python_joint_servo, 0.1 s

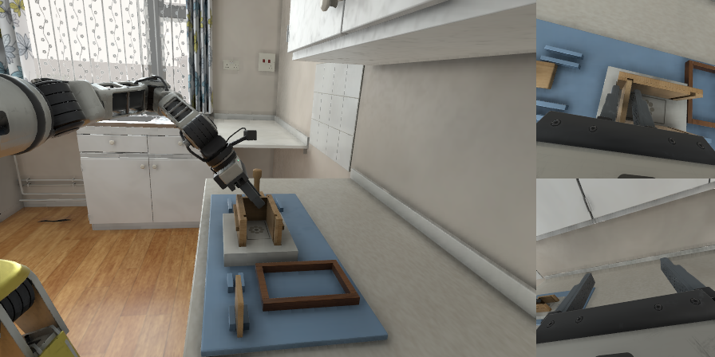R joints 1 52 64 121 -84 76 -9, 364 -437 376, 94 33 -7, 33 -94 -3, 110. L joints 114 79 -125 131 -133 64 77, 445 333 94, 62 14 -77, 22 -98 0, 22. Torso joints 427. Base. Camera 505 -344 370, -5 95 -31, 100 7 5
right.servo_j([0.015, 0.903, 1.121, 2.117, -1.473, 1.319, -0.165])
right.gripper.move(0.110)
left.servo_j([1.984, 1.370, -2.179, 2.279, -2.327, 1.121, 1.346])
left.gripper.move(0.022)
torso.move(0.427)
base.move(0.000, 0.000, 0.000)

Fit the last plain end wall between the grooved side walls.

left.servo_j([1.991, 1.370, -2.173, 2.279, -2.315, 1.127, 1.340])
